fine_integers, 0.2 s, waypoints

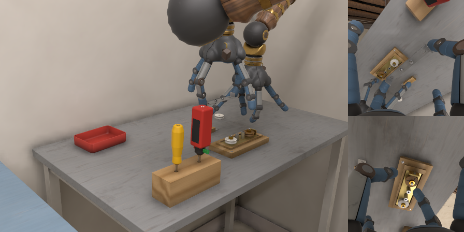R 263 -475 94, 0 0 -100, -26 96 0, 54, tips 0 -37 178, 144 0 160, 0 37 179, -144 0 160. L 389 -273 217, 0 -1 -100, 71 71 -1, 122, tips 0 71 179, 116 0 177, 0 -70 178, -116 0 177. Base. Camera 497 803 519, 2 -95 -32, -100 -3 2
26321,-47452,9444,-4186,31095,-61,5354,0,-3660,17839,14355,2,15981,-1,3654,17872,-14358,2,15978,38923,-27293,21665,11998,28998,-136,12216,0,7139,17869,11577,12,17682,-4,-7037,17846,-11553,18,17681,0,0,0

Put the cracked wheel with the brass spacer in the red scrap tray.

26282,-45384,8759,-4056,31161,80,5433,0,-3648,17837,14643,2,15704,0,3641,17872,-14643,2,15704,41382,-23910,24674,12022,29059,-1,10715,0,5704,17668,11541,11,17698,2,-4932,17547,-11523,18,17695,-15,-5,-1
